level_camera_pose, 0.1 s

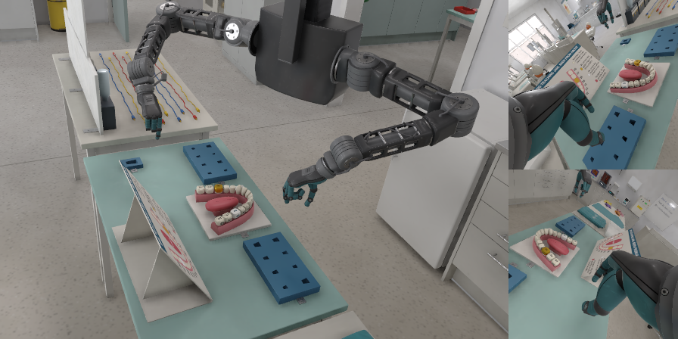R -275 840 1458, 0 100 0, 43 0 -90, 28, tips 15 17 124, 15 77 125, 6 44 75, -10 40 66. L 207 839 1116, -1 100 0, 100 1 -9, 28, tips 15 -17 125, 15 -77 125, 7 -44 74, -10 -40 66. Base. Camera 1082, 5 55 83, 100 -9 0
R431710615500600500543500410028t500500500i500500500m500500500r500500500 L552710529499600500600501491028t500500500i500500500m500500500r500500500 B500500500

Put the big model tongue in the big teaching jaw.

done
